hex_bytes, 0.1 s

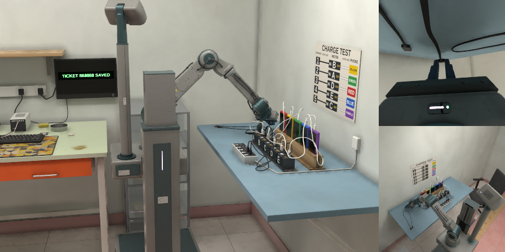R 446 627 2466, 40 57 72, -88 3 47, 15. Base. Camera 670, 0 25 97, 100 0 0

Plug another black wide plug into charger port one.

7EB84F72582B8476F4FFF800800800
